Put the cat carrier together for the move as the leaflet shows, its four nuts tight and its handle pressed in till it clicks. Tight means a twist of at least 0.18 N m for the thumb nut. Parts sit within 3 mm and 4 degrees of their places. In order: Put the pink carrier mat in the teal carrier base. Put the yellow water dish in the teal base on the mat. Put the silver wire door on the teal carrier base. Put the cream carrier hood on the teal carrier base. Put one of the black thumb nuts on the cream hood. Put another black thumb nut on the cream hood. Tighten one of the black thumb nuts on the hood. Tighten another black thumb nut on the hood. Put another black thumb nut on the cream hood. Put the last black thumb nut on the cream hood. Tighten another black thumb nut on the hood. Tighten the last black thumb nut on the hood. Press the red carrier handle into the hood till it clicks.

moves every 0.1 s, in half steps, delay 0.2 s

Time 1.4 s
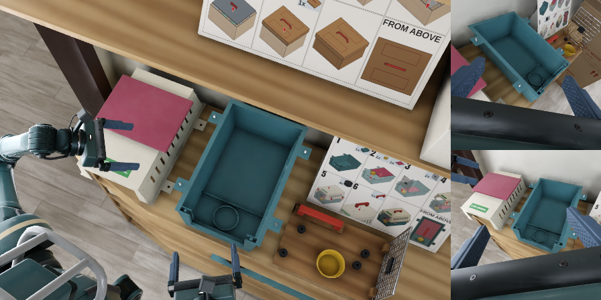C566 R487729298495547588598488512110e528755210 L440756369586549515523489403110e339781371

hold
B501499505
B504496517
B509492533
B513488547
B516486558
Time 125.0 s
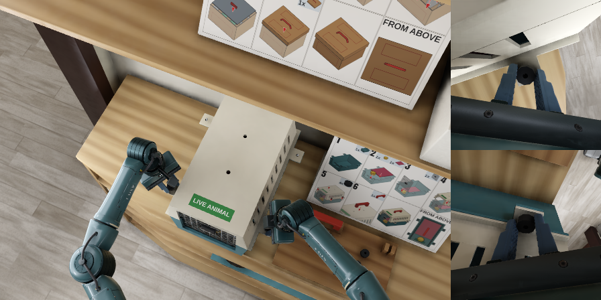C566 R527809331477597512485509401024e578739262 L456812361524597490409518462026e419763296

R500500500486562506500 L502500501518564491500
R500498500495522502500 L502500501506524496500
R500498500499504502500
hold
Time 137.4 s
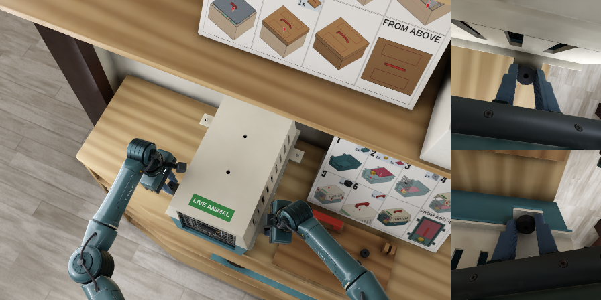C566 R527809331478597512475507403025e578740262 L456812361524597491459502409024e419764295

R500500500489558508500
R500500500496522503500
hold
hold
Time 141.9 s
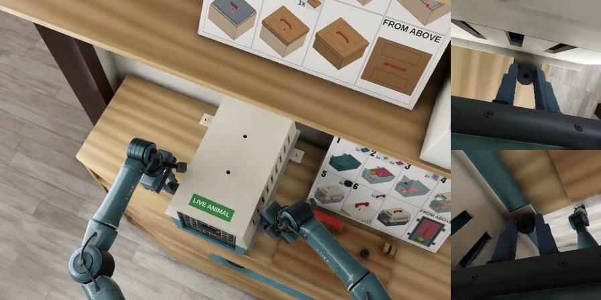C566 R527809331476596512570526433025e581744262 L456812361524597491459501409024e419764295

R502498501500502500510 L500500500500500500510
R502498501500502500509
hold
hold
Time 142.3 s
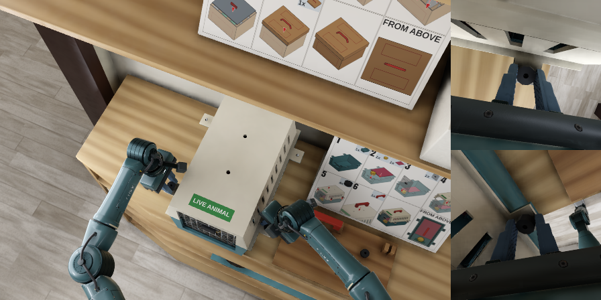C566 R527809332476596512569526433035e581744262 L456812361524597491459501409033e419764295

R499498497 L500498500
R501490498 L497490501
R505478498502496501500 L495476502500496500500
R511470496508472497500 L484458505495474502500
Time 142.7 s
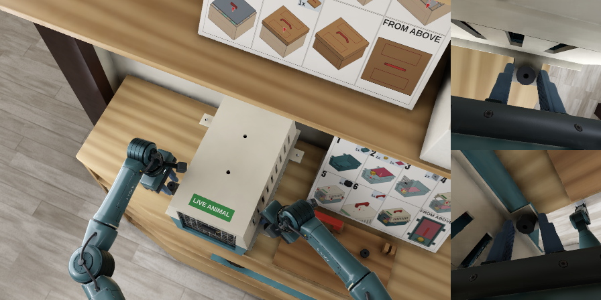C566 R527808331476596512569526432034e581743262 L456812361524597491459501409034e419764296

R514462494514446494500 L476442508487448505500
R515462492518426491500 L474432507482430505500
R518464491523412489500 L480426504482424505500
R518466491524408487500 L495422487488438501500
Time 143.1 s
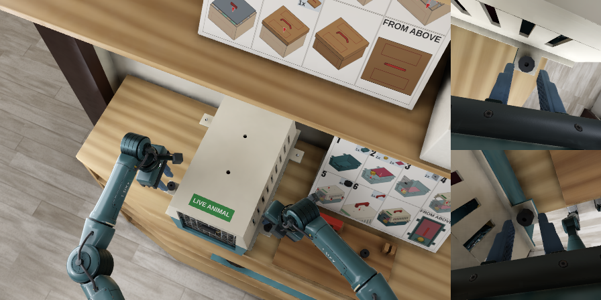C566 R530801330475596512586527456034e585740261 L452802362524597491485495401034e419759296

R520464492524408487500 L515416470496454494500
R526470488522414491500 L540420455505470489500
R538478486523424494500 L562430451511480487500
R561492481521442497500 L586450453512486486500
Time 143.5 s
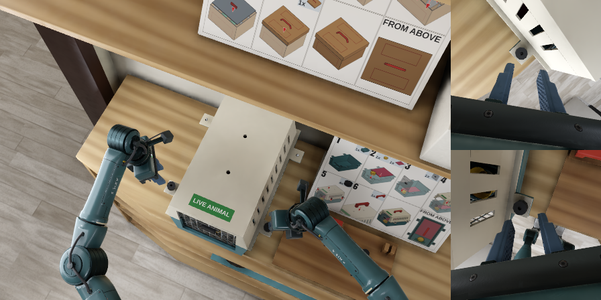C566 R534794328476596513595520524034e591739259 L453784359529596497527489404034e413755292

R581506476520462501500e588502459 L602472457512488486500
R597518470517476506500 L611488461512486486500
R606522466516484508500 L616494464512486484500
R611524466516488508500 L621496464512486484500
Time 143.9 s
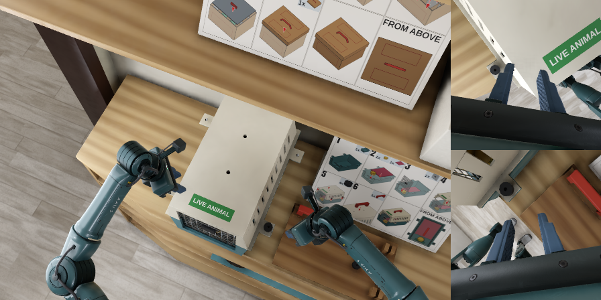C566 R549793324472594518578512561034e610740250 L472775349538592510537495407034e410756290

R609524465514488507500 L619494463512486484500e521502517
R609524465513488509500 L616496464511486483500
R608524467515488510500 L608496467510486485500
R605526469516488508500 L576496477507490490500
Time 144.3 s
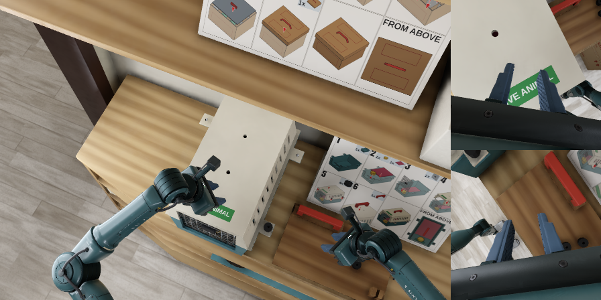C566 R573798316464590525571508570034e629747233 L499774341547585523546499411034e415757294

R595534471516488508500 L539498488504496496500
R567558477516488508500e526540448 L513498497
R537582489514490507500 L502500501501500498500
R515596496511492505500
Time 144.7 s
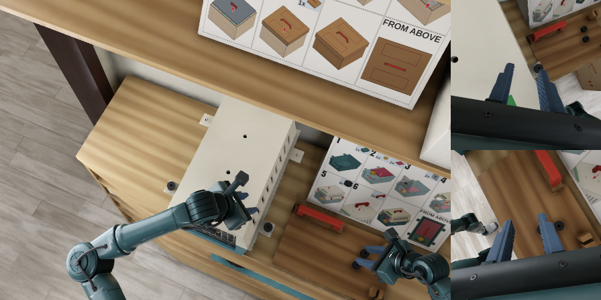C566 R595805310455583533564504577034e638756218 L513773337550581530551500414034e420757297

R503594499507494504500
R498574499
R498548499
R500524500
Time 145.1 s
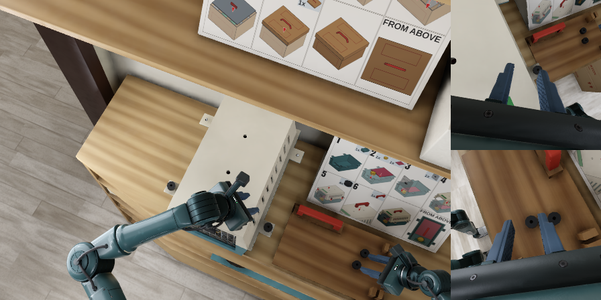C566 R598825309450579536559501581034e638766216 L513773337551581530551500414034e420757297

hold
hold
hold
R494516504502504501500
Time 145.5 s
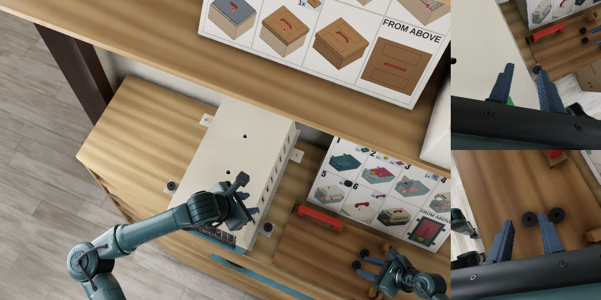C566 R598830309450579536559501581034e637768217 L513773337551581530551500414034e420757297

R489534508502508501500
R486542511500508500500
R488538510498508499500
R493522505500506500500
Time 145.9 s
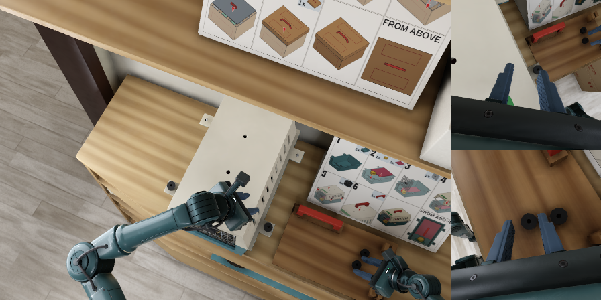C566 R596836311451579538562500578034e636771218 L513773337551581530551500414034e420757297

hold
R500500500
hold
hold
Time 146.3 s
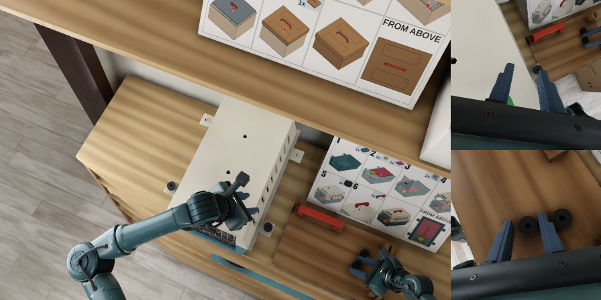C566 R595839311453579540564500576034e635772219 L513773337551581530551500414034e420757297

hold
R500502500
hold
hold
hold
R500500500500500500482
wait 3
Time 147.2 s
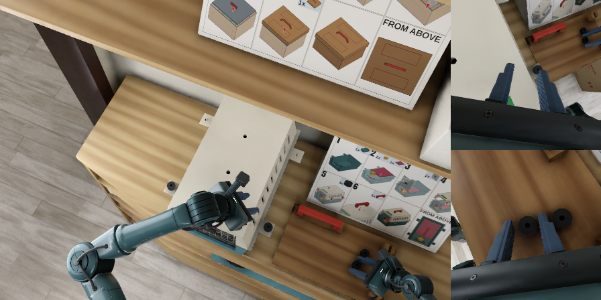C566 R595839311452579540564500576029e635772219 L513773337551581530551500414034e420757297

hold
hold
R500490500500500500492 L512502490
R500472500 L531506473500498500500
R502448501 L556512454500496500500
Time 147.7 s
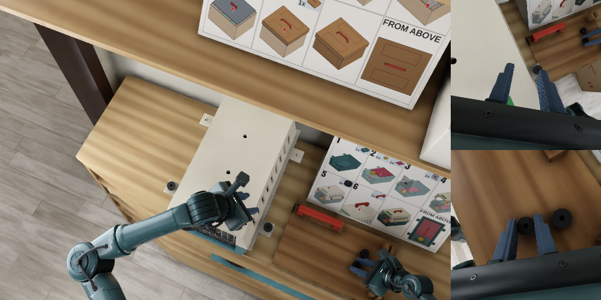C566 R595839311452579540564500577024e635772219 L513773337551581530552500414034e421757297

R501426503e510460494 L579516435500496500500
R501408507500502500500e509450500 L596526429501496498500
R501394516498504499500 L603536437501496498500e584504533
R501386525498506499500 L603546451501496498500e593508528
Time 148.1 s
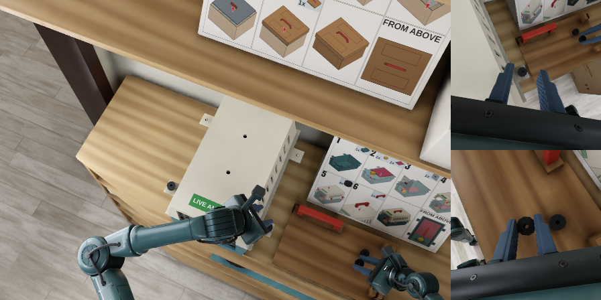C566 R595826312453579540565500576023e637764218 L527776325550581532553500415034e432758303

R502380532500508500500 L605554460501496498500e598520522
R503380535500508500500 L605562468501496498500
R504372538500510500500 L611562470501496498500
R503378535500510500500 L609562469501496498500
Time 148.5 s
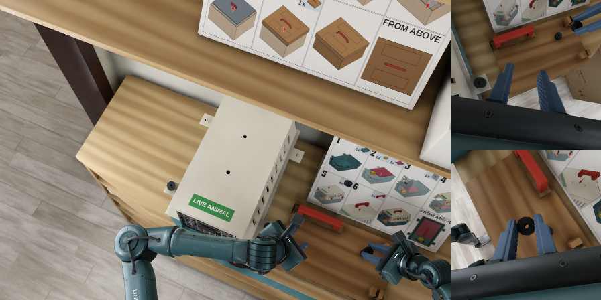C566 R595800317455579542569500573023e636752221 L550787315550580534556500417034e454762308

R503376535500510500500 L609562469501496498500
R503392530500508500500 L604562476499496497500
R503414526500506500500 L600566487499496497500
R501446516 L595574507
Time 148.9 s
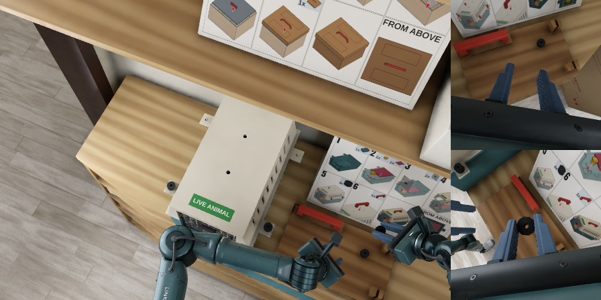C566 R596773324458579545574500568023e632741227 L574801308549579536559500419034e478769305

R499478506 L585580531500498500500
L572584545
L556588545
L532578534501500498500
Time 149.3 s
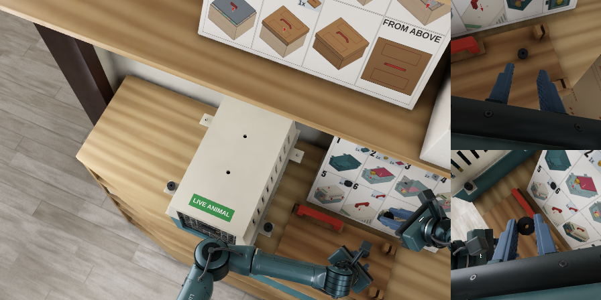C566 R596763327459579546575501566023e630738229 L594817311549579537560500420034e495776298

R500500500 L513562518
L501538507
L498518504
hold
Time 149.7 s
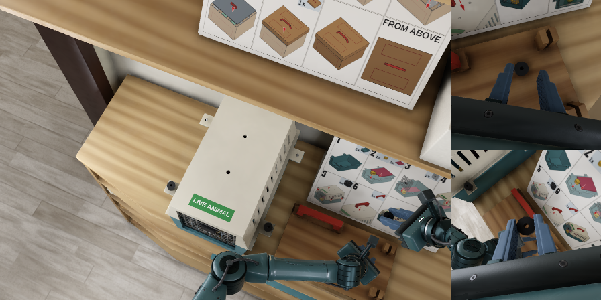C566 R596763327459579546575501566023e630738229 L601832316549579537560500420034e499781293

hold
hold
L505516507
L512532512
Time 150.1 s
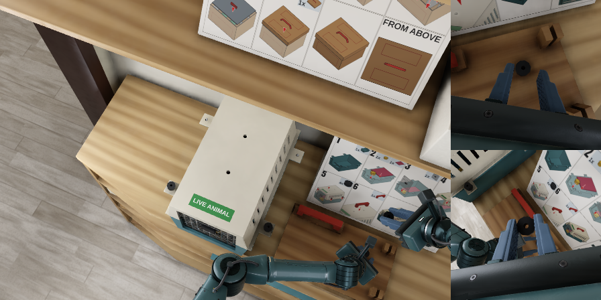C566 R596763327459579546575501566023e630738229 L600834316549579537560500420034e499781293

L514540512
L513536511
L507522508
hold
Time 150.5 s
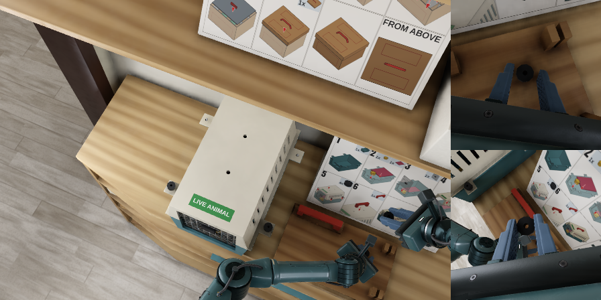C566 R596763327459579546575501566023e630738229 L603841319549579537560500420034e503784289

hold
hold
L500500500500500500482
hold
hold
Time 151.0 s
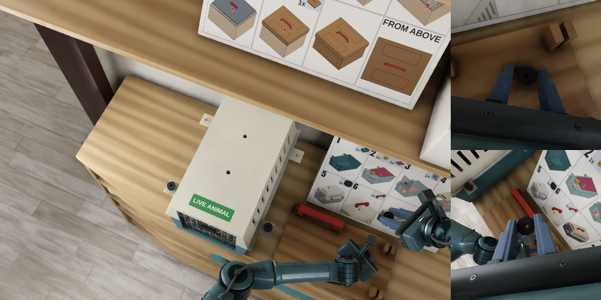C566 R596763327459579546575501566023e630738229 L603842320549579537560500420034e503784289

hold
hold
hold
L499490497
L498474495
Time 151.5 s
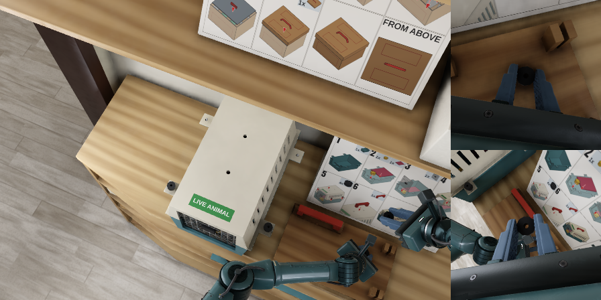C566 R596763327459579546575501566023e630738229 L603842320549579537560500420024e503784289

L494452490
L490434484
L478422478
L457416474500502500500e455462540
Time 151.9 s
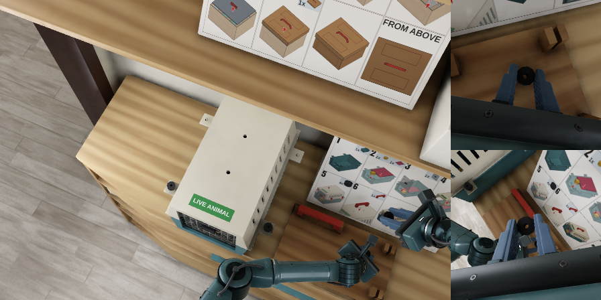C566 R596763327459579546575501566023e630738229 L602835318549579537560500420024e501781292

L440414472
L427414471499502502500
L423418475499504502500
L417420483
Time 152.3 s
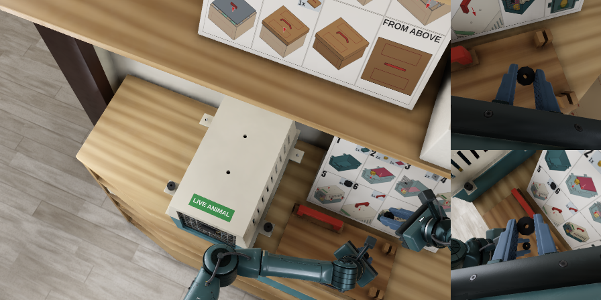C566 R596763327459579546575501566023e630738229 L592816312550578537559500419024e489773301

L412430497499502502500
L405434511499502502500
L401438520500504500500
L399442524500504500500
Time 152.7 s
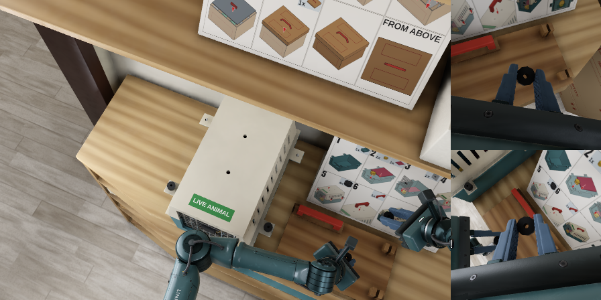C566 R596763327459579546575501566023e630738229 L574799310551579536558500418024e471766307

L396444529
L398446530499502502500e398470494
L402446532499504502500
L405448538
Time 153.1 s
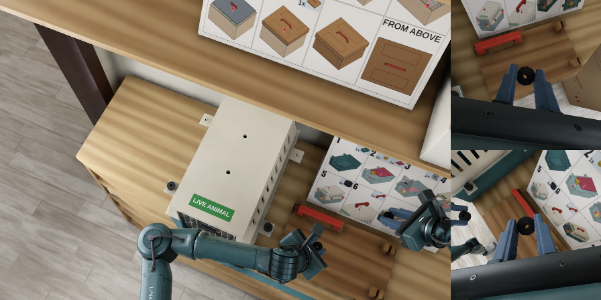C566 R596763327459579546575501566023e630738229 L552786315551578535556500417024e449761307

L417456550500502500500
L432466569500504500500
L448476590
L465488606500502500500
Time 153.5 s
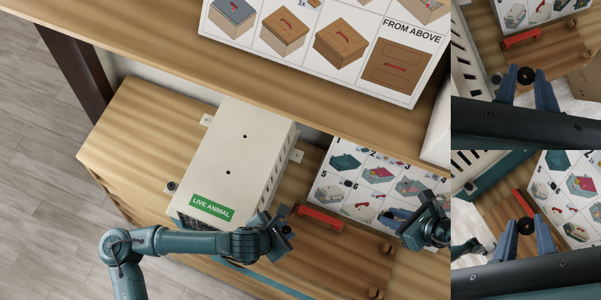C566 R596763327459579546575501566023e630738229 L532776324552579534554500416024e432757303

L474494601500502500500
L482496581500502500500
R500500500 L489498548
L496498521
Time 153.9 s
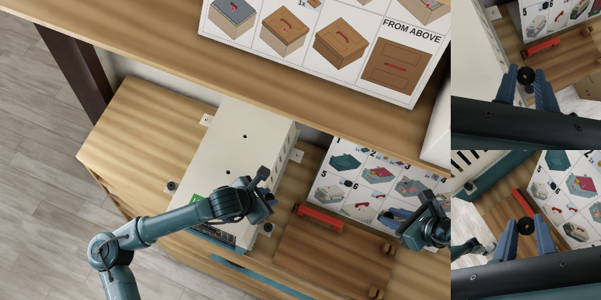C566 R596763327459579546575501566023e630738229 L525773346552579532552500415024e432758303

hold
L500500500
hold
B500501500
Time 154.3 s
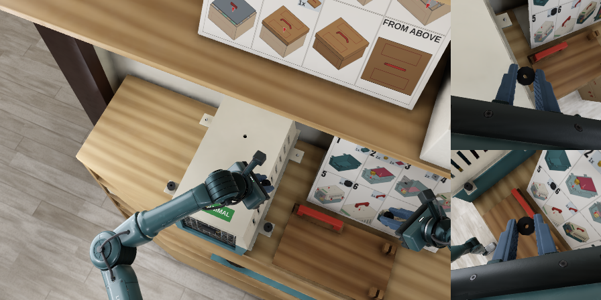C566 R596763327459579546575501566023e629738229 L524773350552579532552500415024e432757303

B502504500
B504508500
B505512499
B507516499
B509520499
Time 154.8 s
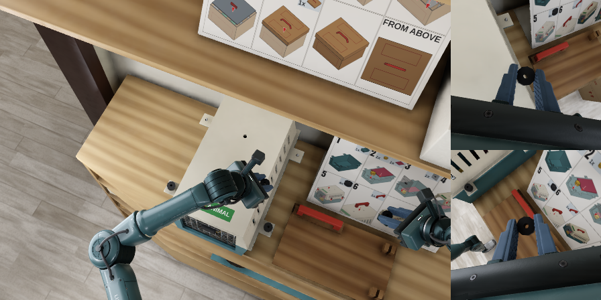C566 R594763329459579546575501566023e627738232 L522773352552579532552500415024e430758305

B510524499
B511527499
B513530499
B514532499
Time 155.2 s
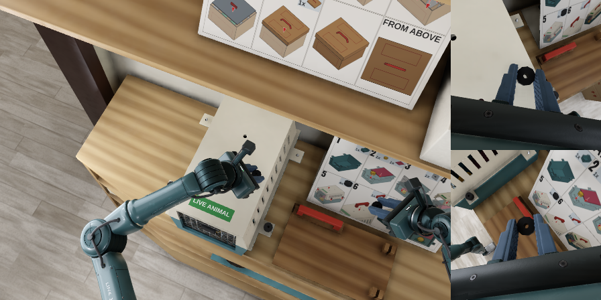C566 R588763336459579546575501566023e620738239 L515773359552579532552500414024e422758314

B515534499
B515536499
B516537499
B516538499
